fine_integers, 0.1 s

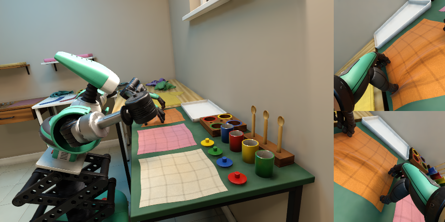R 472 19 797, 6 0 -100, 100 -4 6, 74, tips 15 1 124, 21 90 125, 4 90 125, -13 91 122, -27 90 109. L 516 217 797, 7 0 -100, -100 5 -7, 74, tips 15 -2 124, 21 -90 125, 4 -91 125, -13 -91 121, -27 -92 108. Base. Camera 376 -1005 1189, 16 94 -31, 97 -20 -11
47246,1861,79670,22413,21471,692,7427,1543,108,12386,2135,9042,12549,414,9027,12508,-1266,9073,12193,-2682,8983,10894,51645,21680,79747,-21301,22416,-797,7351,1492,-200,12446,2112,-9039,12525,380,-9064,12530,-1277,-9067,12139,-2746,-9192,10824,0,0,0

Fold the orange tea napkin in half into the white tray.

47385,1880,80327,22327,21466,713,6776,1543,408,12385,2135,8742,12549,414,8727,12508,-1266,8873,12193,-2782,8983,10894,51587,21669,80200,-21270,22382,-851,6738,1492,-500,12446,2111,-8747,12526,380,-8764,12530,-1277,-8767,12139,-2746,-8992,10924,-2,-2,0
